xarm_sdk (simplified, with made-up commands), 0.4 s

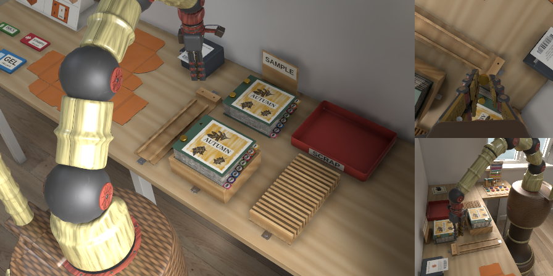R 699 263 936, 1 0 -100, 84 54 1, 19. Base. Camera -253 -620 2075, 49 45 -75, 61 -79 -8
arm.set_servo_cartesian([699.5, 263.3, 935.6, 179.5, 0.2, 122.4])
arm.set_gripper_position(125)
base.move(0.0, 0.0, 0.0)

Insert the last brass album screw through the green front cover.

arm.set_servo_cartesian([661.3, 234.3, 950.4, 180.1, 0.1, 139.7])
arm.set_gripper_position(76)
